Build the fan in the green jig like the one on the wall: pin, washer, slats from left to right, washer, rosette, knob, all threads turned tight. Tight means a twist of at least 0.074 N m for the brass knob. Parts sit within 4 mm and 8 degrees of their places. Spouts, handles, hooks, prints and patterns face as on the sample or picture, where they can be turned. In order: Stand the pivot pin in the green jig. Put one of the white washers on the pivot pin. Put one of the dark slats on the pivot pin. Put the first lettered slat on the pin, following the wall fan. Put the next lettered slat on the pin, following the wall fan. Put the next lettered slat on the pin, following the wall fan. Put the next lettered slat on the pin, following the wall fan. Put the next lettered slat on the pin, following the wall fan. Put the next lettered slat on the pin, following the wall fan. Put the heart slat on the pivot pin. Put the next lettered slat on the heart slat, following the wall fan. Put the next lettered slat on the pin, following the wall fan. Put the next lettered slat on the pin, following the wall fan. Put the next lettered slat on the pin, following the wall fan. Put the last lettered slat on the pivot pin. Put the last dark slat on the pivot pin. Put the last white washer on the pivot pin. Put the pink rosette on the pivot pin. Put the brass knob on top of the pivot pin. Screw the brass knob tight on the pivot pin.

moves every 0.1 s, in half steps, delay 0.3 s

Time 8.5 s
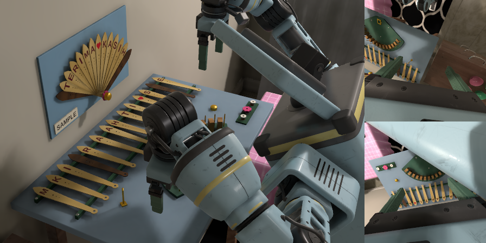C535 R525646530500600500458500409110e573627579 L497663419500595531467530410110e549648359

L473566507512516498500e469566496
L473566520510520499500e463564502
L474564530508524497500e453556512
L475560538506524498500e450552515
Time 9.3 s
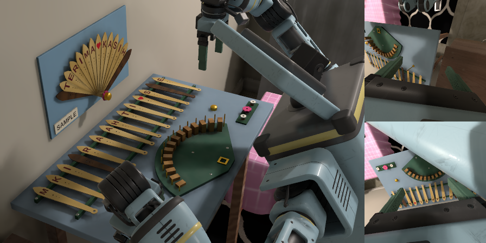C535 R525646530500600500458500409110e572627579 L485691421514588545449546427110e536676358

L476532572495522504500e436514549
L476522572493520504500e440504552
L478516571489518506500e443498555
L479510568488516508500e447486556
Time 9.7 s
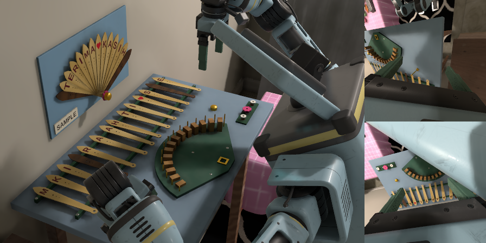C535 R525646530500600500458500409110e572627579 L480701435521588542436545438110e523683365

L480506564486512509500e455478553
L480500560485510511500e456474557
L483496555484510514500e465470552
L485494548484510514500e472466548
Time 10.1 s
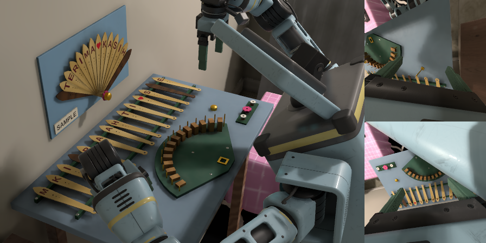C535 R525646530500600500458500409110e572627579 L475704450523592532425538445110e510682377

L485490543484508514500e476462546
L487492536485506511500e479466543
L488488532486506513500e486466541
L488488525487504513500e489464535
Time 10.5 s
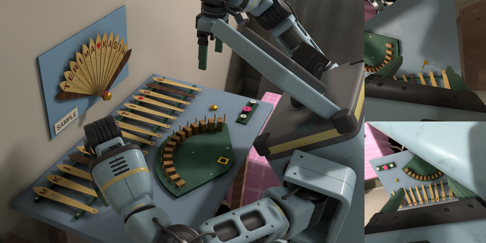C535 R525646530500600500458500409110e573627579 L471703461516597519418524447110e502676389

L490488520489504510500e490472533
L491488516491502510500e494476525
L492492513491502510500e496480520
L493494511494502506500e499480515
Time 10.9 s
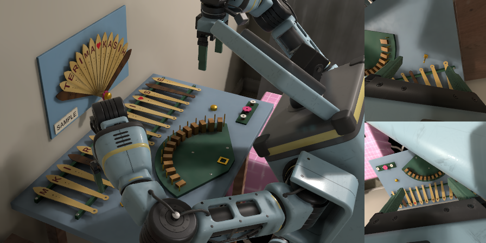C535 R525646530500600500458500409110e572628579 L468701468507599508415510449110e498668398

L496496506496502506500e499490509
L499496503
hold
hold
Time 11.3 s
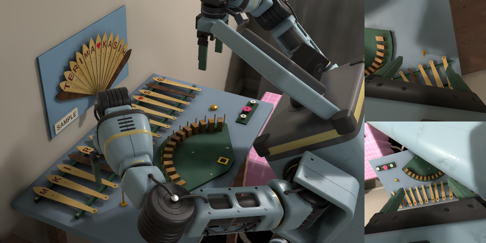C535 R525646530500600500458500409110e572627579 L466699471501600501413502450110e497664402

R505508509500500500460 L500510500500500500460
R513518519500500500460 L500524500500500500460
R522532535500500500460 L500540500499500498460
R533544548500500500460 L500550500501498497460
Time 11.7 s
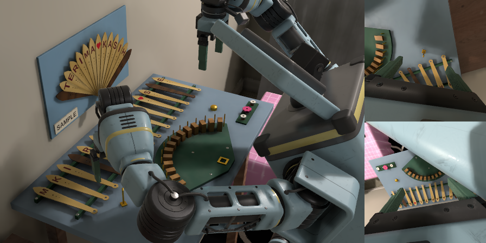C535 R525646530500600500458500409110e572627579 L466699472500600500413500450110e497663403

R540556560500500500460 L500544500500498500460
R546562567500500500468e545536582 L501530502500500500464
R547564569e552538579 L501514502
R547564569e555544574
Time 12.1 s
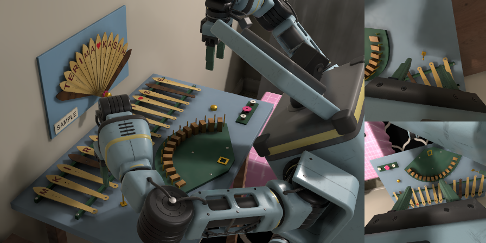C535 R529652537500600500458500409062e576631589 L466706472501600500413501450061e497667402

R547564569e555548568
R547564571e560550564
R547564571e564550558
R547566569e569550553
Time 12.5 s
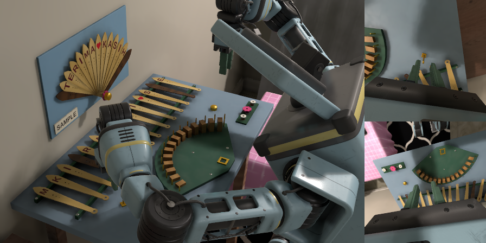C535 R539666551499600500458500409030e586640606 L466711472501600500413501450025e497669401

R547564569
R547564569
R547564569
R547564569
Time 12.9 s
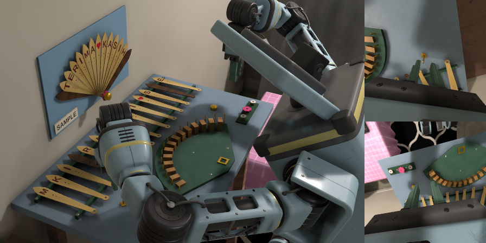C535 R549680566500600500458500409030e600651619 L466710472501600500413501450025e497669401

R547564569
R547564569
R545568565
R542572562
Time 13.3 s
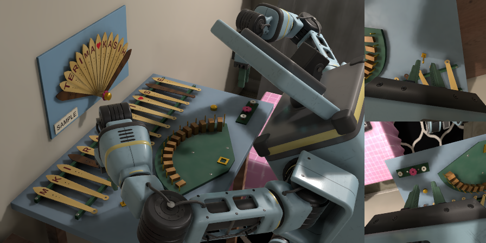C535 R559694581499600500458499409030e617663627 L466711472501600500413501450025e497669401

R534572550
R528568539
R517552526
R509532514
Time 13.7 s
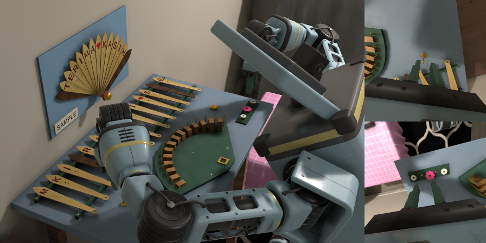C535 R568709596500600500458499409030e635674629 L466710472501600500413501450025e497669401

R504514505
hold
hold
hold
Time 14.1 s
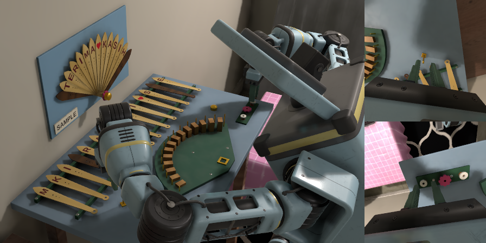C535 R573720602500600500458500409030e644679628 L466710472501600500413501450025e497669401

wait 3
L503506503500502500500
L504514505
L504526507500502500500e499504503
L504534505500502500500e499506498
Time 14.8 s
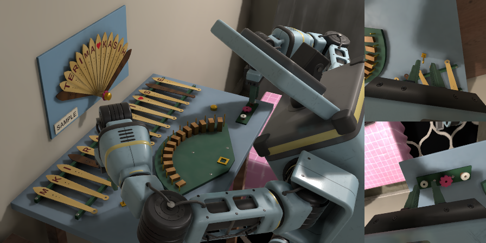C535 R573721602500600500458500409030e645679628 L466711472501600500413501450025e497669401

L501530504500502500500
L500522500
hold
L500504500
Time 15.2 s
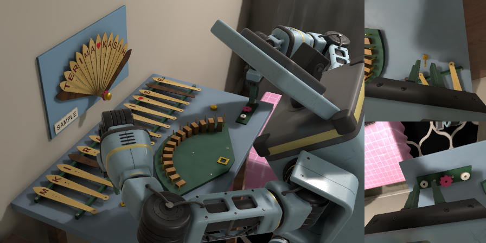C535 R573721602500600500458500409030e645679628 L467716473501600500412501452025e496670401

L500500500
L500500500500500500475
hold
hold
hold
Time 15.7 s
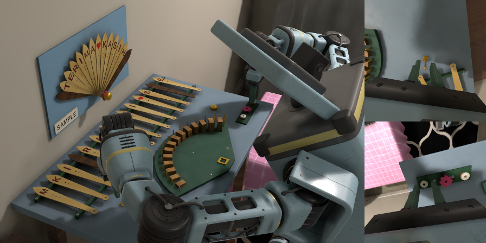C535 R573721602500600500458500409030e645679628 L467719473501600500412501452025e496671401

hold
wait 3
L500486500
L503470501
R501500502 L516448509500496500500
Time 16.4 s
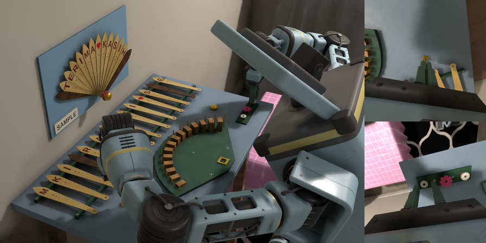C535 R573721602500600500458500409030e645679628 L467718473501600500412501452004e496671401

L534440520500492500500
L562454538500486500500
L586482553499480498500e495476529
L596496558499476498500e493478536
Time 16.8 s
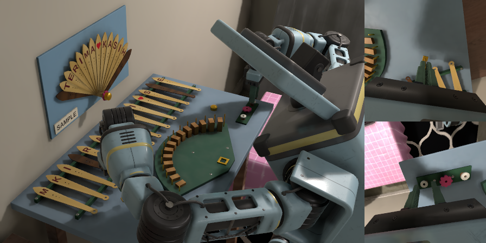C535 R573721602500600500458500409030e645679628 L468712474501600500413501451004e496669402

L596500558500476500500e493480541
L596500558500476500500e491482549
L597500560499476498500e492478558
L597500560501476497500e496474563
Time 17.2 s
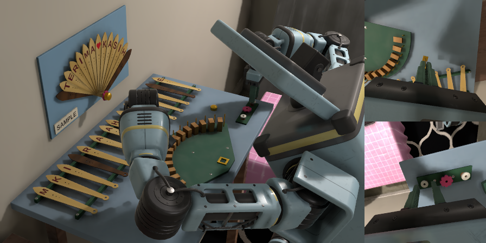C535 R573721602500600500458500409030e645679628 L485706484500600500421500439004e495664408

L596500558501476497500
L596500558499476498500
L596498558500476500500
L593502557500476500500
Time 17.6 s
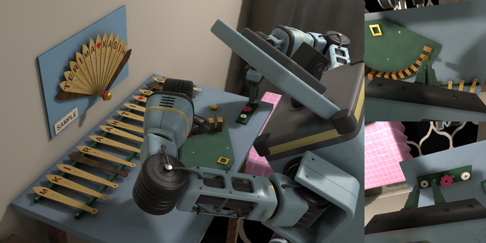C535 R573721602500600500458500409030e645679628 L505706497500600500432500426004e494658420

L586508553502478499500e517476581
L575516546501480497500e518480572
L563520538501484497500
L540524524500490500500
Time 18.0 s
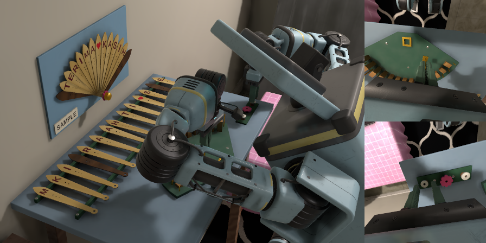C535 R573721602500600500458500409030e645679628 L526707509500600500447500415004e495653438

L518524511500496500500
L503514503
hold
hold
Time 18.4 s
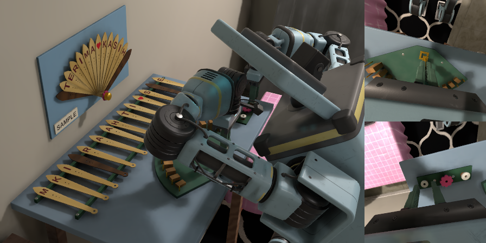C535 R573721602500600500458500409030e645679628 L539711517500600500457500410004e498650451

L500500500
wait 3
R500504500 L498504501
R500510500 L494510502
R500516500500502500500 L494512502
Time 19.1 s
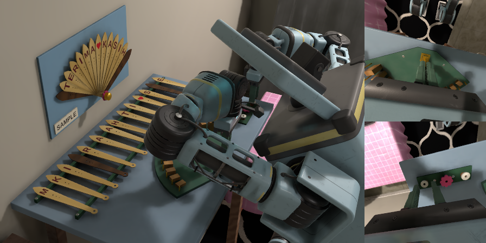C535 R573721602500600500458500409030e645679628 L540713518501600500457500410004e498651452

R500520500 L498512501
R500518500 L500510500
R500512500 L500508500
hold
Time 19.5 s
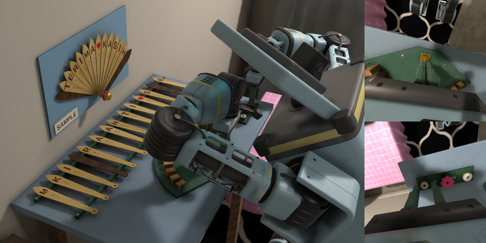C535 R573723602500600500457500410030e645679628 L539715518501600500457500410004e498653452

hold
R500500500500500500483
hold
hold
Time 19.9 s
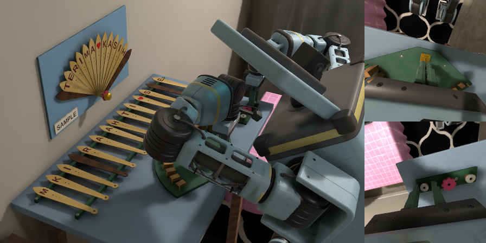C535 R573725602500600500457500410030e645680628 L539716518501600500457500410004e497653452

hold
R500500500500500500492
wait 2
R500488500 L500500500500500500522
R500472500
R499448498
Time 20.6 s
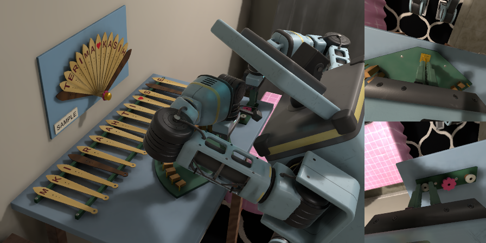C535 R573725602500600500457500410018e646680628 L539716518501600500457500410004e497653452

R494430489e478476503 Le500502500
R483436462
R469452433 L500498500
R460476414 L498488501
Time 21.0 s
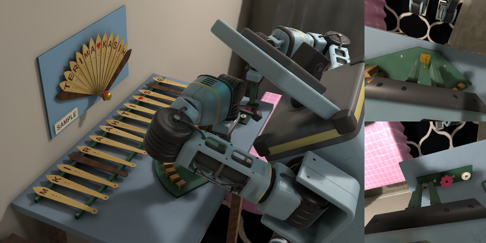C535 R573719602499600500457500410018e645679628 L539716518501600500457500410026e497653452

R457492405 L492476501
R457500405e401468494 L468466498
R456500403e396466485 L440464497
R456500403e395468479 L413476498
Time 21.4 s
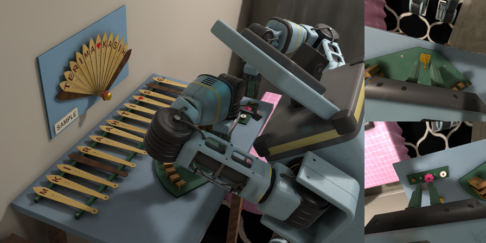C535 R567709589500600500457500410018e631672629 L539715518500600500457500410026e497653452

R455502405e392474469 L399492496500500500504
R455500405e393472458 L393500496
R454500404e395474451 L391502497e492512471
R456500403e401476445 L391500497
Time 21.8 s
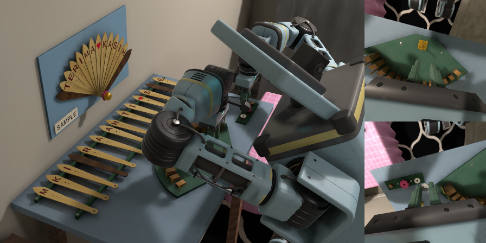C535 R558709568500600500457501410018e608665626 L527708518501600500457500410026e496653446

R456500403e405480437 L389498498
R457502405e413480430 L391502497
R455500405 L391502497
R460500412 L391500497
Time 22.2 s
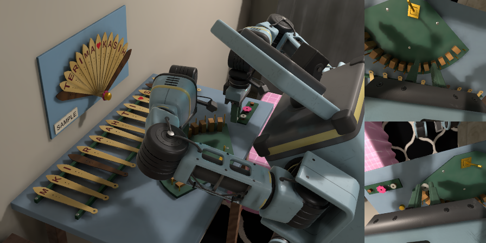C535 R549709547500600500457500410018e585659615 L504708517501600500457500410030e494656440

R465500423 L392500499
R475500445 L398500499501500502500
R485500467 L411500501
R493500486 L437500500e503502527
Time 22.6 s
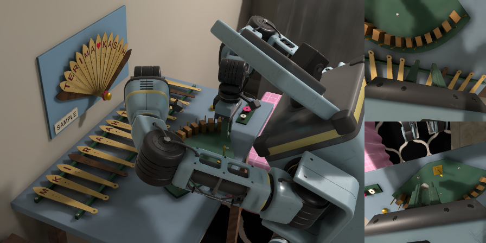C535 R540709527500600500457501410018e567656599 L480708516501600500457500410030e493660440

L461500503e505498515
L482500502
hold
hold
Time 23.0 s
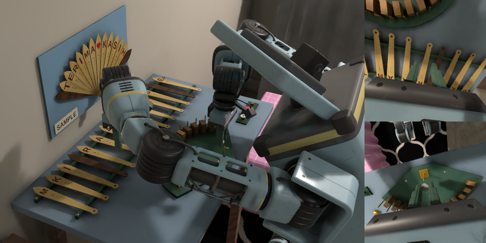C535 R536709519500600500457500410018e562656592 L461708515501600500457500410030e493662445

hold
hold
R508502497500498500500
R515506495e502494499
R515510495
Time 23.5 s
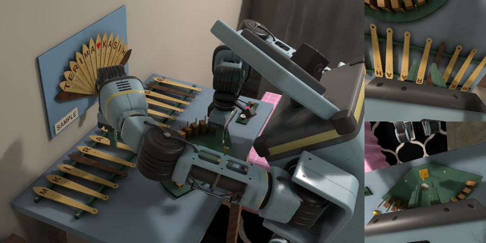C535 R536709519500600500457500410018e562656592 L459708516500600500457500410030e493662446

R511512494
R505514496
R502510499
R500506500
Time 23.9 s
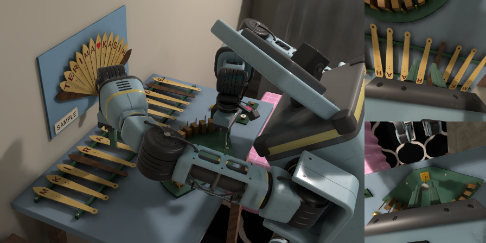C535 R539710518500600500458500409018e562655592 L459708516500600500457500410030e493662446

hold
hold
hold
R500504500
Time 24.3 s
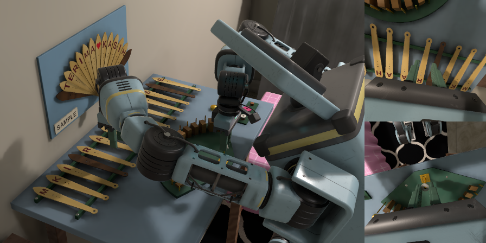C535 R539712518500600500458500409018e561656592 L459708516500600500457500410030e493662446

R500508500
R500510500
R500508500
R500506500
hold
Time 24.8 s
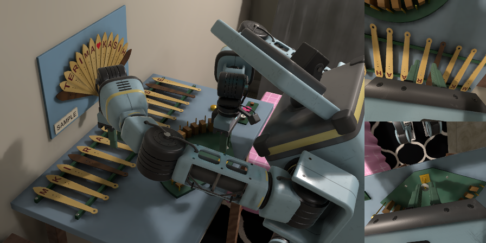C535 R539713518500600500458500409018e561657592 L459708516500600500457500410030e493662446

hold
hold
R500510500
R500522500
R500536500
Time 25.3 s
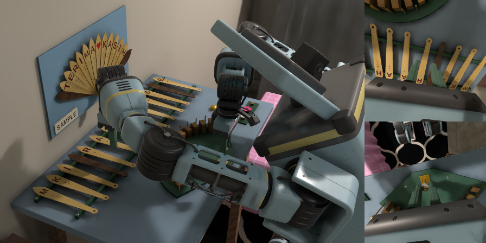C535 R539714518500600500458500409018e561657592 L459708516500600500457500410030e493662446

R500546500
R500540500
R500524500
R500512500
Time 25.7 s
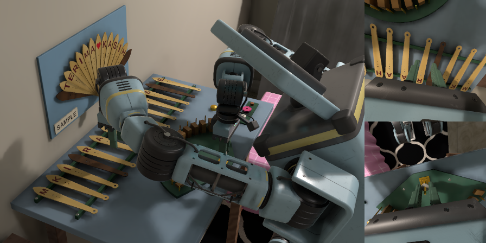C535 R539720518500600500458500409018e560660592 L459708516500600500457500410030e493662446

hold
hold
hold
R500500500500500500512
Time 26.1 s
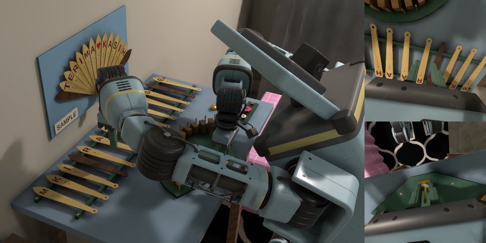C535 R539725518500600500458500409018e559664592 L459708516500600500457500410030e493662446

hold
hold
hold
R501492502
R501480502e506480498
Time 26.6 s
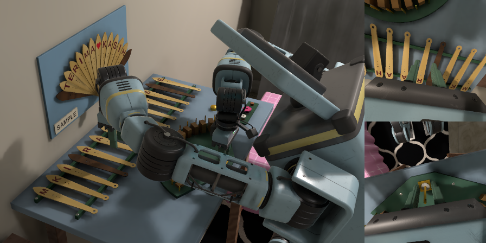C535 R539725518500600500458500409030e559664592 L459708516500600500457500410030e493662446

R499458503
R499430503
R493424523
R482444559
R472470590
